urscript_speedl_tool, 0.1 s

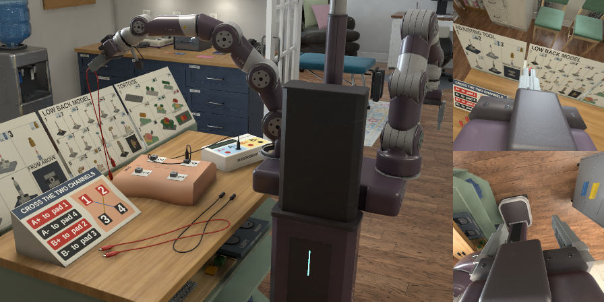R 666 546 1732, 0 100 0, 92 0 -40, 94. L -438 356 1753, -78 61 15, 27 11 95, 2. Base. Camera 1600, 0 35 94, 100 0 0

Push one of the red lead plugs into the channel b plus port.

speedl(in_tool([-0.003, 0.000, -0.001, 0.00, 0.00, 0.00]), a=5) # right
rq_move(0) # right
speedl(in_tool([0.080, -0.043, -0.058, 0.08, 0.29, -0.01]), a=5) # left
rq_move(254) # left
set_base([0.000, 0.000, 0.00])
